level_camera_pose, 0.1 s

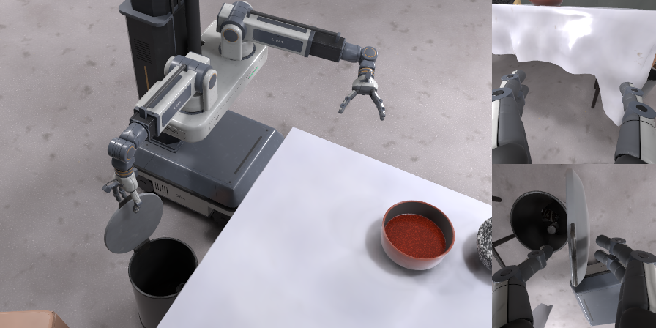R -369 1683 1220, -3 99 -10, -71 5 70, 59, tips 0 -39 145, 12 38 147, -12 38 146. L 444 1593 1565, -17 24 -96, -98 2 18, 126, tips 0 75 145, 12 -74 147, -12 -74 147. Camera 2273, 1 77 64, 100 -2 0
R408921555497599490429505570059t500500500i500500500m500500500 L611898641483524404402502518126t500500500i500500500m500500500

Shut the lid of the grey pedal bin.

R408921554496599490428504569062t500498500i500502500m500502500
